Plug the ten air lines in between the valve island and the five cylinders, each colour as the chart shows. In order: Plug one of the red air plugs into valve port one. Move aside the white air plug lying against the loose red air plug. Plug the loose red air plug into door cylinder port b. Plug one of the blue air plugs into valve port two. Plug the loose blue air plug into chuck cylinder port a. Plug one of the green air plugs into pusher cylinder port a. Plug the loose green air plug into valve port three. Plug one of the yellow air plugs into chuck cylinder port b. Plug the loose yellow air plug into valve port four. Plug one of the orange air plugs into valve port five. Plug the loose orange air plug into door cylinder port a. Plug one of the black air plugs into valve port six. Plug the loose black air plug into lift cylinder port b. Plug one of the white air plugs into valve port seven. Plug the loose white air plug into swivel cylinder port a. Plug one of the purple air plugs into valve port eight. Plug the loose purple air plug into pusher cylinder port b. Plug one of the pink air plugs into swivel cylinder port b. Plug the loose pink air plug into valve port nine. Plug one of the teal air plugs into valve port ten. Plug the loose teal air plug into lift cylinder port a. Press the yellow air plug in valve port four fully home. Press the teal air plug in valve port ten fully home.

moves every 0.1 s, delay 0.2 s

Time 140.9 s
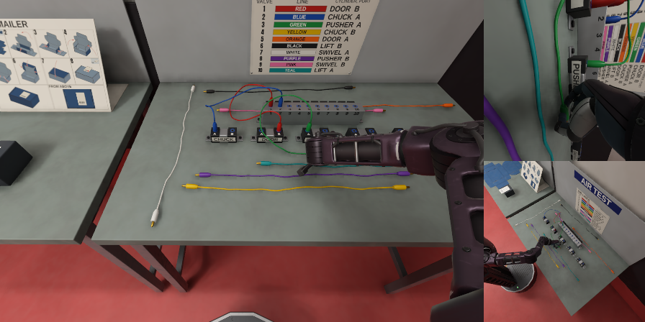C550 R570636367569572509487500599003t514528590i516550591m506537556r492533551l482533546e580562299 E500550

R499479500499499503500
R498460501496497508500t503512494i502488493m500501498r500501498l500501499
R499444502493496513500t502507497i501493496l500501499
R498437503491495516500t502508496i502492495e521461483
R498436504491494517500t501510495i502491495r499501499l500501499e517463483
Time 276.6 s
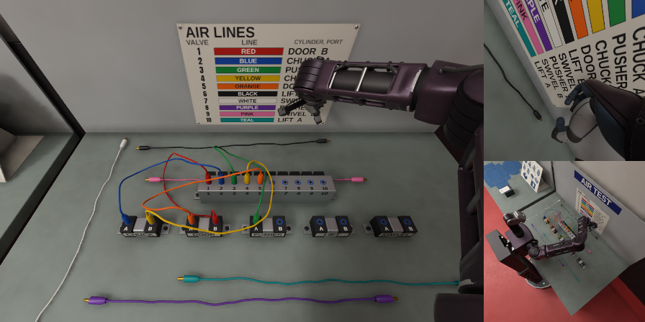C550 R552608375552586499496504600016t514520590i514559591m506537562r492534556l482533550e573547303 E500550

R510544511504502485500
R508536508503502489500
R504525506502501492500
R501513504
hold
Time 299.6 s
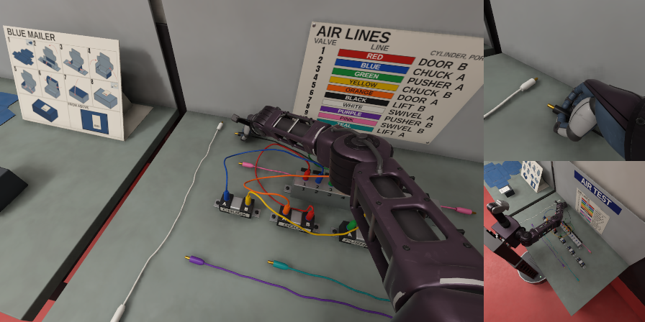C550 R500637389459591508520500598003t515526591i516548592m506536563r491533556l482533550e548576308 E500550

Rt502514492i503488491r500500497
Rt502516492i503486491m500500497l501500498
Rm500500497r500500498
Rr500500498l501500498
Rm500500497r500500498l500500498
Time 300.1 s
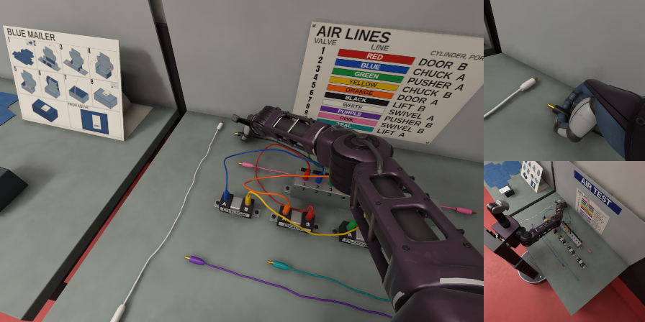C550 R500637389459591508520500598003t515526591i515548592m506536559r491533553l482533547e548576308 E500550

hold
Rm500500497r500500498l500500498
R499495499
R500488499500500499500e505489503
R502474496501498495500m500501499r500501498l500501499
R505462493502496490500
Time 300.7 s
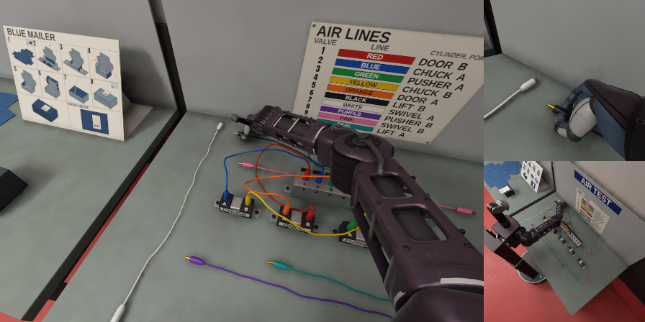C550 R500635389459591508519500598003t515526591i515548592m506536554r492533549l482533544e548574308 E500550

R507451490502495486500
R508448489503494484500
R508446489503494483500e513458500
R508446489503494483500e509457498
R508446489503494483500e506459497
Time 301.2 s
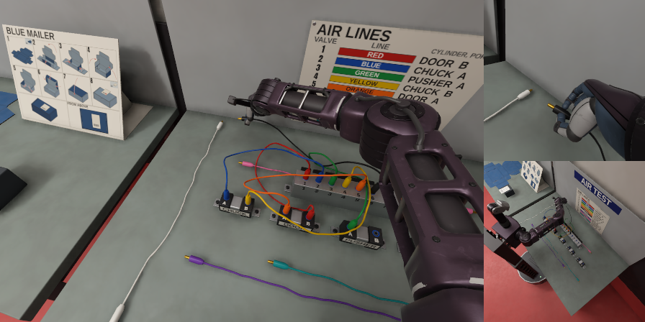C550 R505612386479597511510491599004t515526591i515548592m506537553r492534548l482534543e557557309 E500550

R508448489503493483500e506464495
R506455490502494485500e502468495
R504464492502496488500
R502479495501498493500
hold
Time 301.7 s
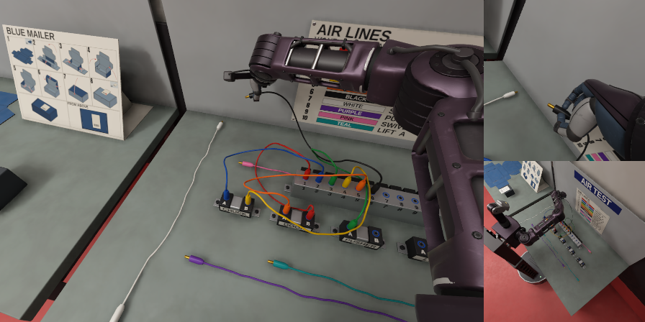C550 R509589381503599515498485599004t515526591i515548592m506537553r492534548l482534543e559539307 E500550

hold
hold
hold
hold
B499500500
B493502500
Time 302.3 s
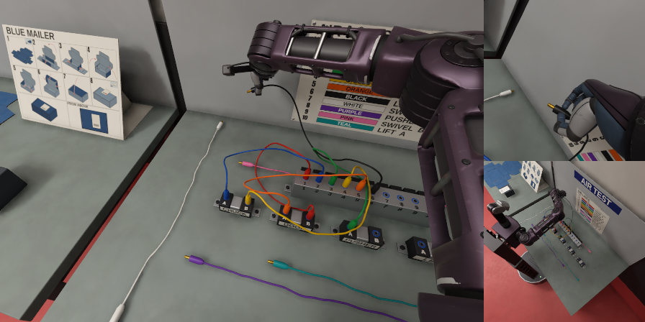C550 R510587381506599515497485599004t515526591i515548592m506537553r492534548l482534543e559538307 E500550

B481505500
B468508500
B456512500
B446514499
B440516499
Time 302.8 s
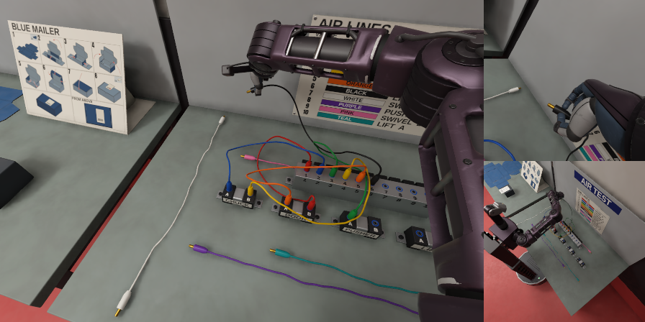C550 R509587380506599515497485599004t515526591i515548592m506537553r492534548l482534543e559538305 E500550

B439516500
B442516500
R499501501 B446514499
B454512499
B465509500
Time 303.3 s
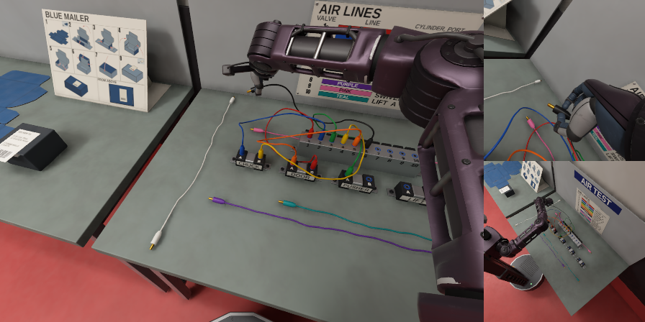C550 R510587381506599515497485599004t515526591i515548592m506537553r492534548l482534543e560538310 E500550

B478506500
hold
hold
B500500500
hold
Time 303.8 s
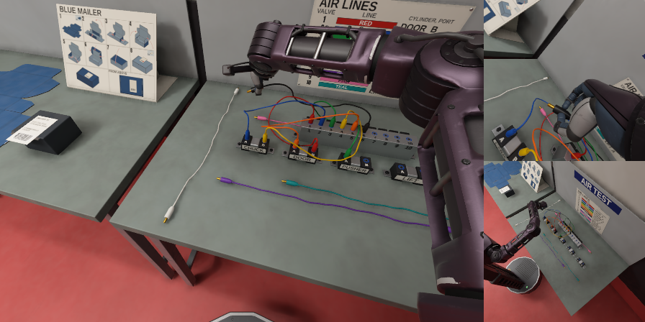C550 R510587381506599515497485599004t515526591i515548592m506537553r492534548l482534543e560538307 E500550

hold
hold
Rt500516491m500501499r500501499l500501499
hold
R508499496501499498500
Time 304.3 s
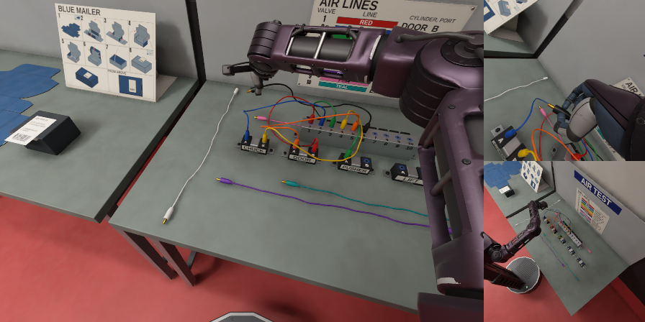C550 R510587381506599515497485599004t515527591i515548592m506537553r492534548l482534543e559538307 E500550

R521499492501498495500
R538499488502497492500r500501500
R549500485502496490500
R556500484502496488500e541493479
R556500483502496488500e539493477
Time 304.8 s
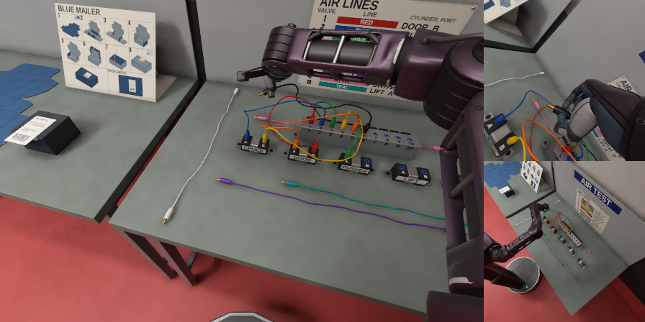C550 R523587377514597518492483598004t515527591i515548592m506538552r492535547l482535542e570537302 E500550

R556500483502496488500
R556500483502495488500
R556500484502496488500
R556501483502496488500e534502469
R556500483502496488500e532504468
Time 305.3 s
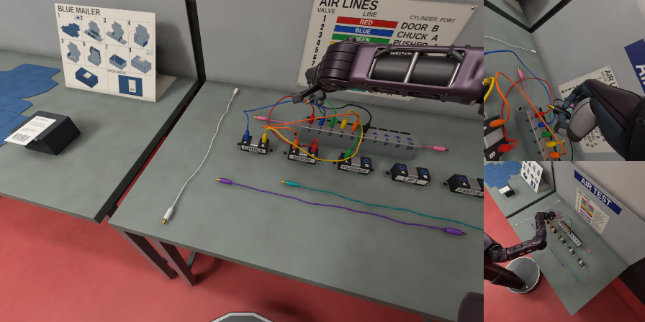C550 R552587370532592523481482596004t514527591i515548592m506538552r492536547l482535542e589536290 E500550

R556500483502495487500e531506466
R557500483502495487500e529509465
R556501483502496488500
R556501484502496488500
R556500484503496488500
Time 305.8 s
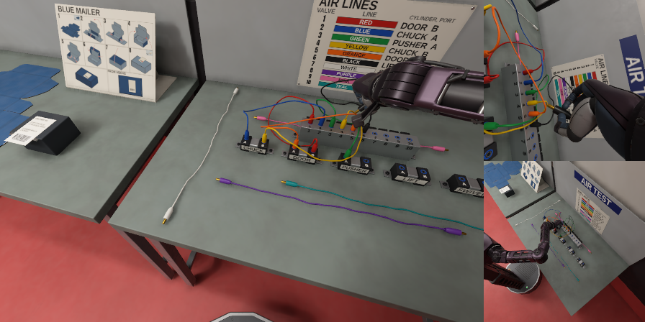C550 R581587362548582530469484594004t514527591i515548592m506538552r492536547l482535542e604540273 E500550

R557501484503496488500
R556502483502496488500
R554506484502495487500
R551512484503495485500
R541524486504495484500
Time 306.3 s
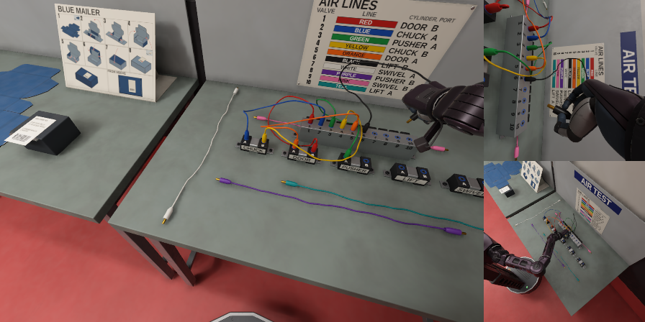C550 R609588355561570537459488590004t514527591i515548592m506538552r492536547l482535542e613548255 E500550

R530536488504494483500
R517544492503494483500
R509547493503494484500
R505545494503494485500
R504544493503494486500
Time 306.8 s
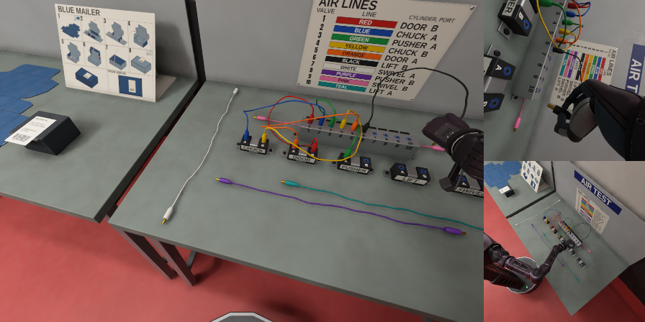C550 R624605350574548547448495586004t514527591i515548592m506538552r492536547l482535542e615555250 E500550

R504531492502496490500
R504516491
R503503493
hold
R499499499
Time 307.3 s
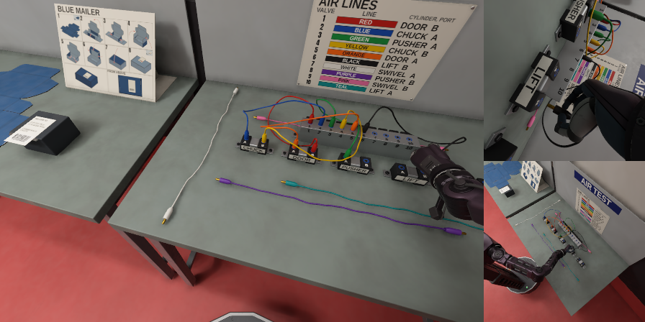C550 R627618346577537553443500582004t514527591i515548592m506538552r492536547l482535542e614559251 E500550

hold
hold
hold
hold
hold
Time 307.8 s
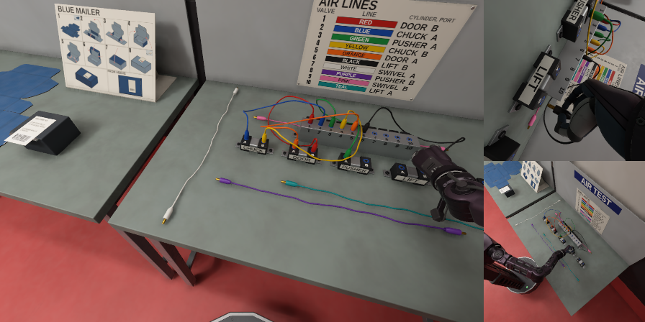C550 R627618346577537552443500582004t514527591i515548592m506538552r492536547l482535542e614559251 E500550

Rt503516491
R499499501
hold
hold
hold
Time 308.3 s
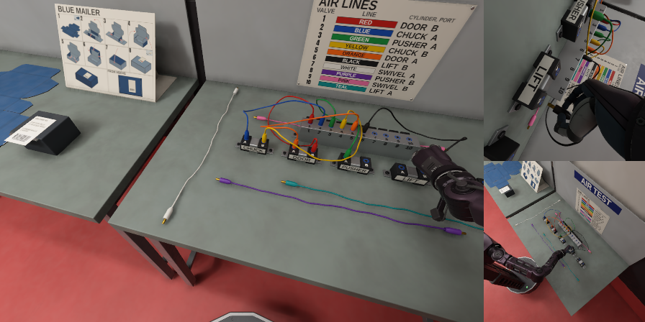C550 R627618346577537553443500582004t515527591i515548592m506538552r492536547l482535542e614559251 E500550

hold
hold
hold
hold
hold
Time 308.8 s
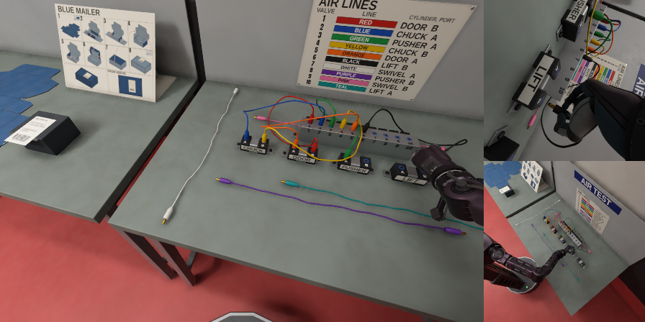C550 R627618346577537553443500582004t515527591i515548592m506538552r492536547l482535542e614559252 E500550

hold
hold
hold
hold
R498485500
R497470500500500501500
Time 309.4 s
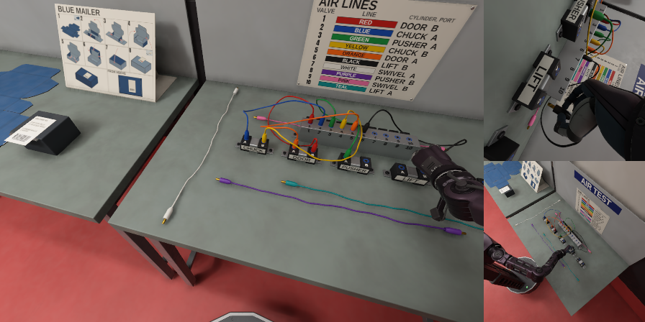C550 R627618346577537553443500582004t515527591i515548592m506538552r492536547l482535542e614559252 E500550

R493459499501503505500
R487458498501506509500
R480468498501508514500
R477482499501510516500
R476492499501511518500
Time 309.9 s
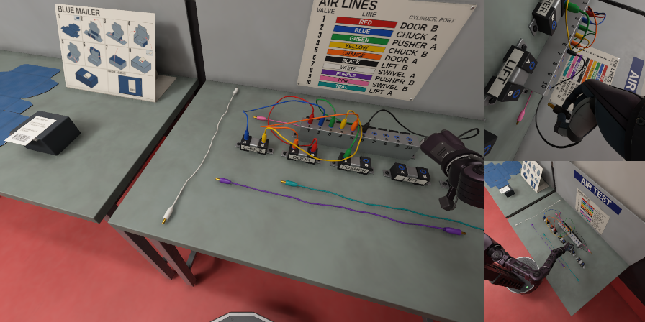C550 R623603346576543549448495585004t515527591i515548592m506538552r492536547l482535542e616557245 E500550

R476496499501511518500
R476497498501511518500
R477498498500511518500
R477497498500512518500
R476498498501512518500
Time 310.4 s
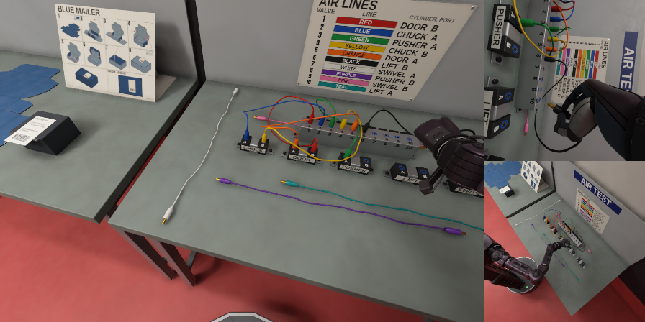C550 R612600345567564536468481593004t515527591i515548592m506538552r492536547l482535542e615555248 E500550

R476498498501511518500
R477498498501511518500
R478498497501511518500
R477498497501511518500
R477499497500511517500e497494509
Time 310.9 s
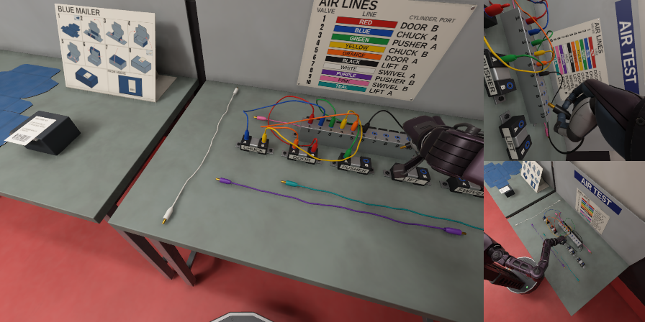C550 R600600344550583526495473596004t515527591i515548592m506538552r492536547l482535542e614554253 E500550

R477499498500511518500e497494509
R477499498501511518500e497495509
R478499497501511518500
R478498497501511518500
R478499497500511518500
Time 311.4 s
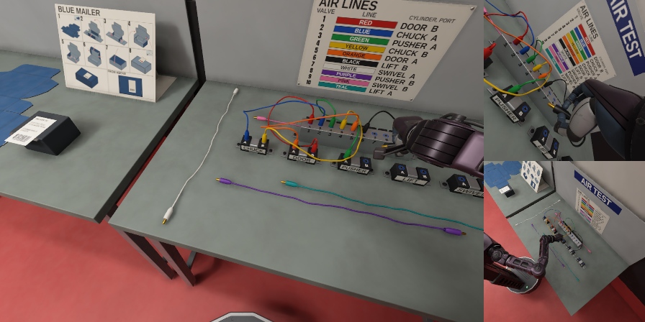C550 R589600342527594520521474594004t515527591i515548592m506538552r492536547l482535542e613552258 E500550

R478499497500511518500
R477500497500511518500
R477501497501511518500
R478503496501511517500
R478508496501512518500
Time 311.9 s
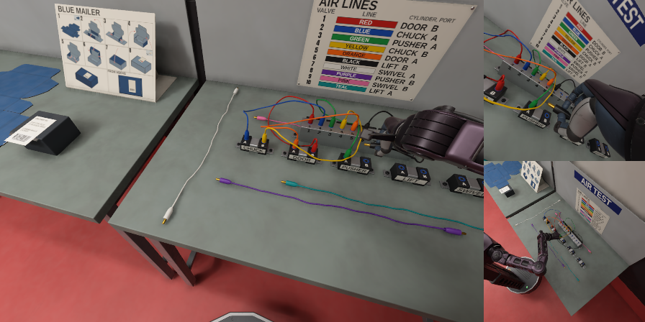C550 R579600341503598518543483589004t515527591i515548592m506538552r492536547l482535542e612552261 E500550

R478514496500511517500
R481525497500509515500
R486535498501506511500e497509508
R492541499501503506500
R497542499500501502500
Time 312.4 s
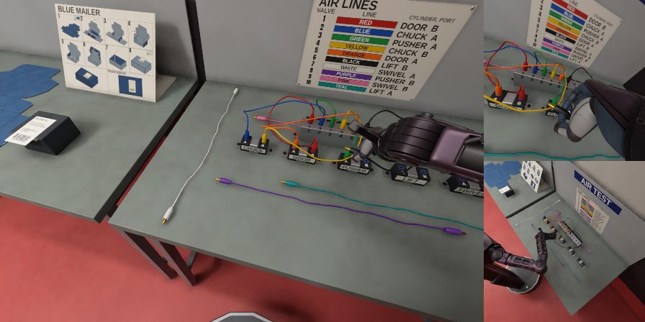C550 R567608339476595521563498578004t515527591i515548592m506538552r492536547l482535542e610555265 E500550

R499541499
R499541499
R499536499
R499529499
R500519499
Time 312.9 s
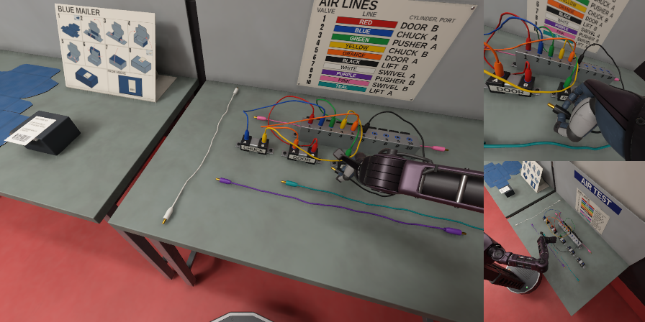C550 R566629339474594522564500577004t515527591i515548592m506538552r492536547l482535542e608562269 E500550

R499511499t501512494i502489494
Rt500504498i501496498
Rt500499500i499501500
Rt500496500i497503500
R500500500t500494501i499505500
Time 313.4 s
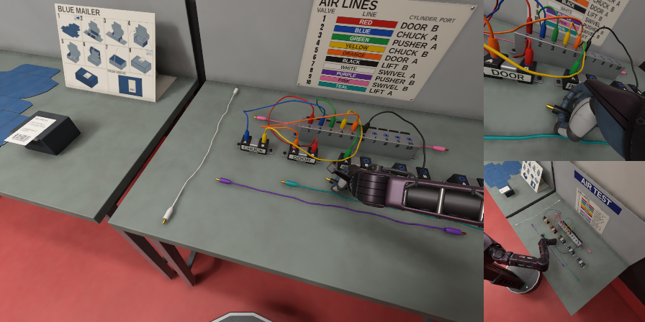C550 R566636339474594522564500577004t515527591i517548592m506538552r492536547l482535542e607565270 E500550

Rt499490500i498512499m500499504r500500503l500499503
Rt500495500i499509500m500499505r500499503
Rt499499499i499505500m500500505r500498506l501498505
R499499499t500502499m499500505r500500503l500499502
R499497499m499500505r500500503l500500501
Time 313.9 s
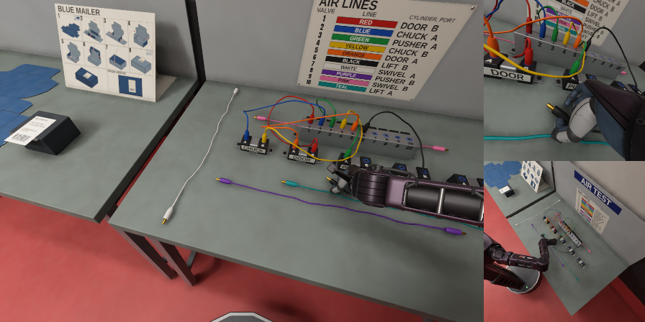C550 R566636339474594522564500577018t514518591i514559592m506537556r492535550l482534545e607565270 E500550

R500495499m500499504l500500501
R501494499r500499503
R500495498t499494500i499506499r500500502e501495499
Rt499487505i499516507r500500501l500500501
Rt499484511i499520513l500500501
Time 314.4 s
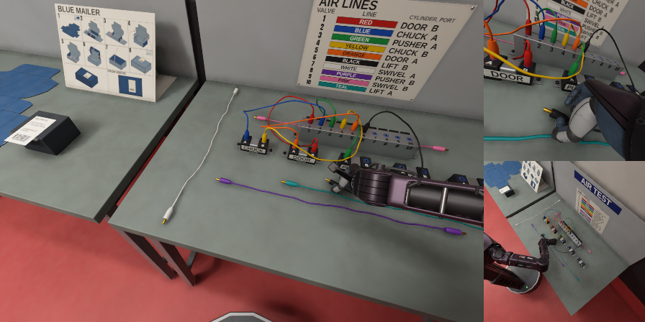C550 R566634339474594522564500577016t514520590i514559592m505536562r492534555l482533548e607563269 E500550

R499500500t499484512l501500502
Ri500506504
hold
R499501499t499493501i500503501
R500498498t499487499i500508500
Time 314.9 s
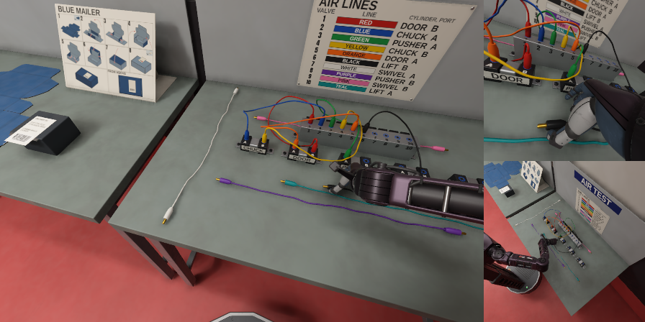C550 R566633339473594522564500577046t514500604i513581604m505536562r492534555l482533550e607563270 E500550

R501494497
R501493498
Rt500499500
Rt500501500
Ri500502499
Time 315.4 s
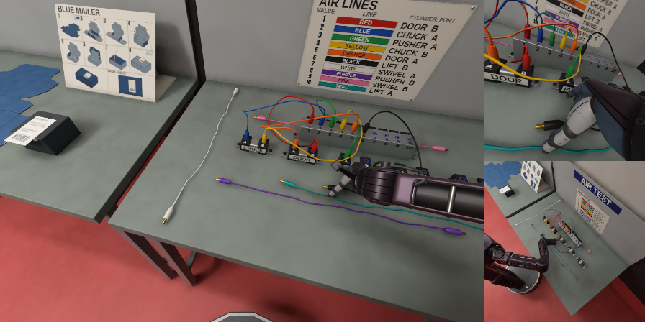C550 R567632338474594522564500577061t513488603i513587605m505536562r492534555l483533550e608562268 E500550

hold
R500496499
R502489497
R504483496
R505481495
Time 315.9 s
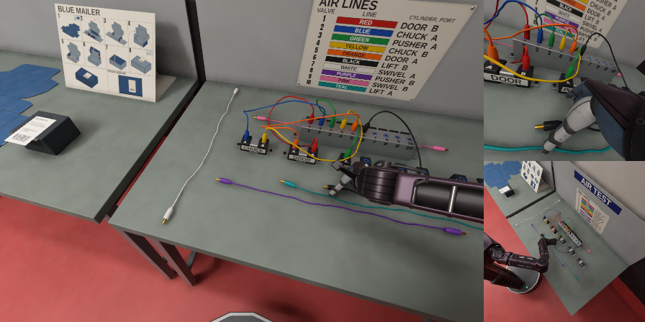C550 R567631338474594522564500577060t513489603i513585605m505536562r492534555l483533550e609561267 E500550

R504483495
R502488496
R501492498
hold
hold
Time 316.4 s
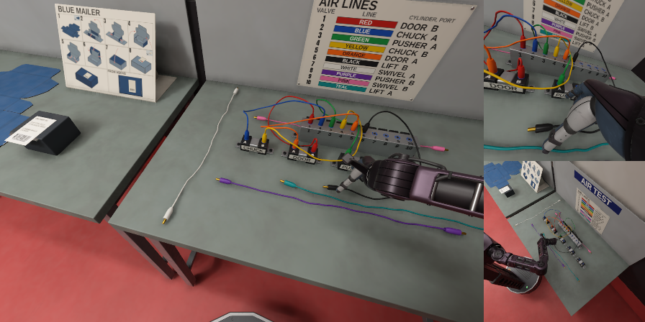C550 R569623336474594522564500577059t513489603i513585605m505536562r492534555l483533550e611559263 E500550

hold
hold
hold
hold
hold
hold
R499500499
hold
hold
R499500500
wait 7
R500502500501499501500t500509501i500492498
R500504500502496503500t500513497i500487492
R501508500503494504500t500512494i500487489
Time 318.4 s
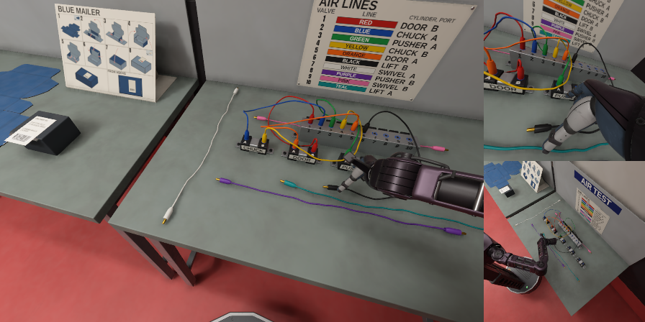C550 R569623336473594522564500577060t513489603i513586605m505536562r492534555l483533550e611559263 E500550

R501509501504492505500i501491488
R500508501504493504500t500501494i501491493
R500505501503495503500t504495492i501490497
Rt502496490i500495499
Rt499503488i500495500
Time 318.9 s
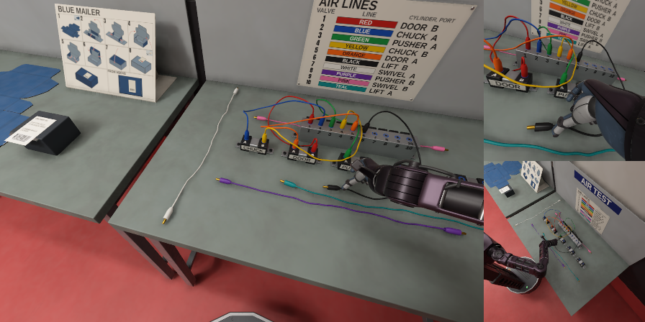C550 R570627337465591524556500583031t513508605i513566591m505537562r492534555l483533550e612561259 E500550

Rt500509493
Rt500510496
Rt500505499i500498500
Rt500502499i501494498m500500499r500500499l500500499
Rt501501500i500500501m499500500r500500501l500499500
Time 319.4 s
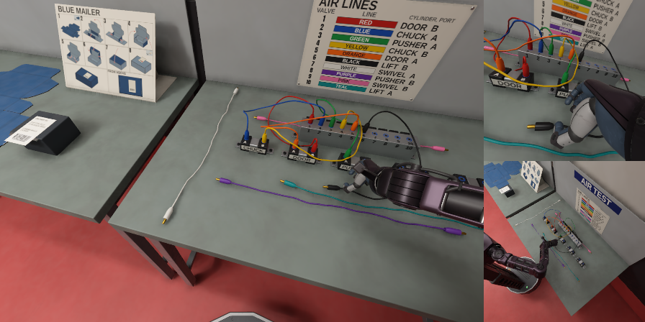C550 R570627337464590524555500584020t513516591i514559591m505536562r492534555l483533550e612561259 E500550

Rt501503500i500502501r500500501
Rt501502500i500501500
Rt501502500i500501500
Rt500501500m501500500l500501500
R499500500500497500500
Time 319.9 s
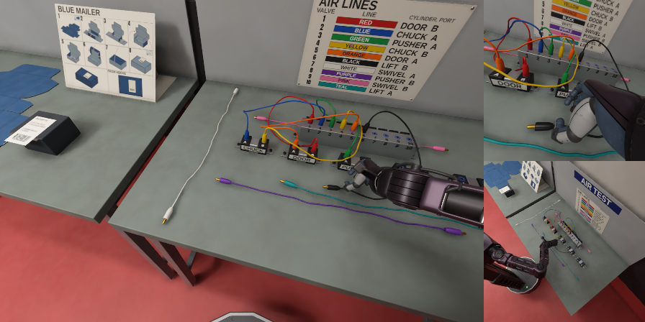C550 R570627337464590524555500584016t514519591i514558591m505536562r492534556l482532550e612561259 E500550

R498501500500493500500
R497501500500488500500
R496502499500484500500
R496503499500481500500
R495503499500480500500
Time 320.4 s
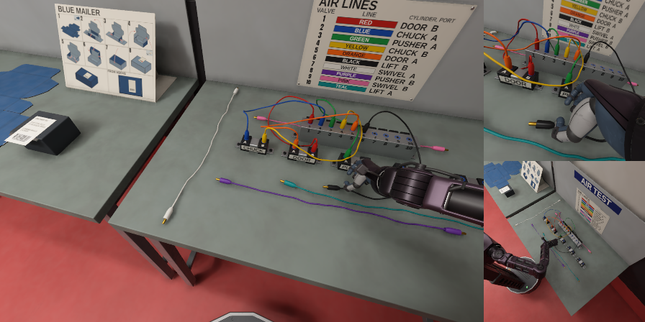C550 R569628337461590518542500591015t514520591i514559592m506536562r492534556l482533550e612560258 E500550

R495503500500480500500e499492506
R494504500500481500500e498491508
R493506501500482500500e496495512
R490511500500485500500e495498514
R489515500501489500500e495503512
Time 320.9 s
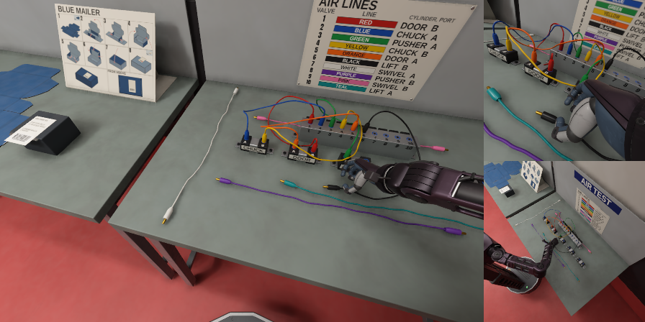C550 R567630336457590505513500599015t514520591i514559592m506536562r492534556l482533550e612558259 E500550

R491516500e496510508
R493513499500498500500
R496509499
R497504499
hold
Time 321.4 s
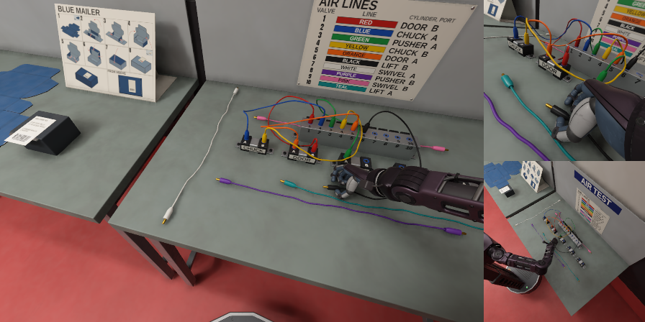C550 R563637336456590500500500600015t514520591i514559592m506536562r492534556l482533550e610560265 E500550

hold
hold
Rt500505500i500495500
hold
Ri500495500
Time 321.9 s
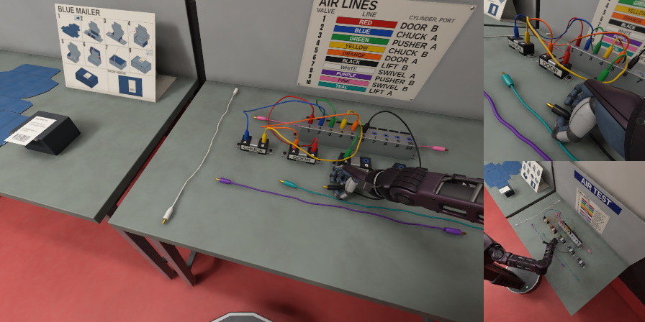C550 R563637336456590500500500600014t514520590i514558592m506536562r492534556l482533550e610561265 E500550

Ri501495500
Rt500502500i501495500
Rt500498500i501495500
Ri500495500
Ri500495500
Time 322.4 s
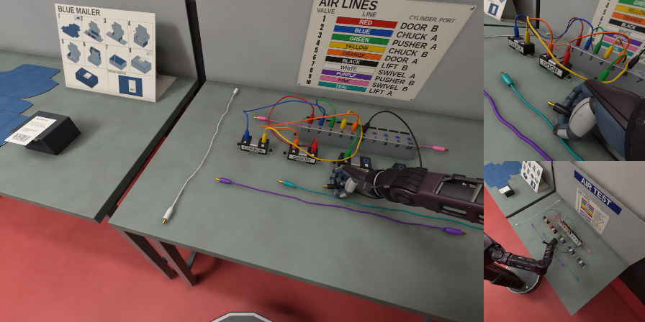C550 R563637336456590500500500600006t515524590i515550592m506536562r492534556l482533550e610561265 E500550

Rt500503500i500498499r500500499
Rt500510497i501494496m500500498r500500498l500500498
Rt501515494i502489492m500500497r500500497
Rt501515493i503487492
Rt501510496i502491495m500500497r500500498l501500498
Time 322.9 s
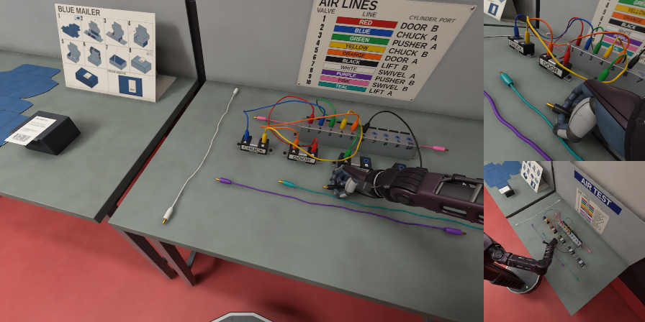C550 R563637336456590500500500600004t515526590i516547591m506536560r492534554l482533548e610561265 E500550

R499500500t500506498i500494497r500500498
Rt501506498m500500497r500500498l501500498
Ri498493497r500500498l500500498
Rt501508497i501491495m500500497r499500498l500500498
Rt501510496i502490494r499500498l500500498
